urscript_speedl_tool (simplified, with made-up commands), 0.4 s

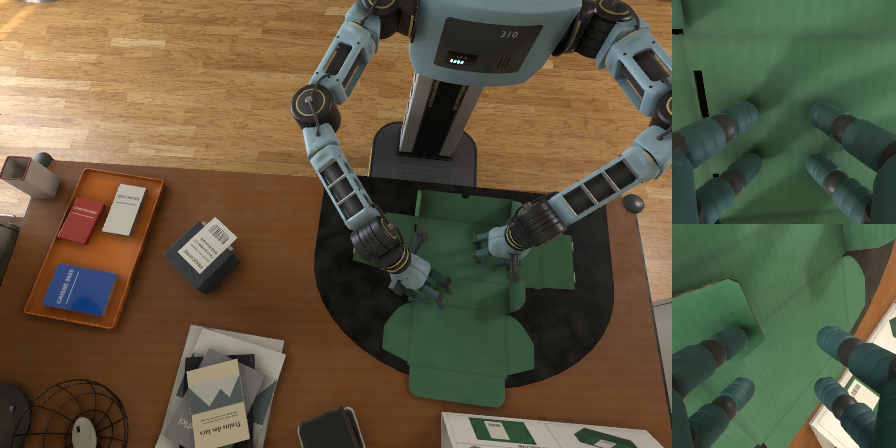R 194 909 168, 62 71 -35, 61 -71 -35, 41, tips 19 -30 131, 19 27 131, -19 28 131, -19 -28 131. L 345 957 269, -10 100 1, -99 -10 13, 30, tips 19 23 131, 19 -24 131, -19 -23 131, -19 23 131. Base. Camera 980, -2 94 34, 100 2 0

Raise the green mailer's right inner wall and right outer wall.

right: speedl(in_tool([0.012, -0.113, -0.198, 0.33, 0.03, -0.04]), a=5)
right: rq_move(160)
right: set_thumb([0.000, 0.009, 0.001])
right: set_index([0.000, 0.000, 0.000])
right: set_middle([0.000, 0.000, 0.000])
right: set_ring([0.000, 0.000, 0.000])
left: speedl(in_tool([0.000, -0.001, 0.000, 0.00, 0.00, 0.00]), a=5)
left: rq_move(177)
left: set_thumb([0.000, 0.000, 0.000])
left: set_index([0.000, 0.000, 0.000])
left: set_middle([0.000, -0.002, -0.002])
left: set_ring([0.000, 0.000, 0.000])
set_base([0.000, 0.000, 0.000])
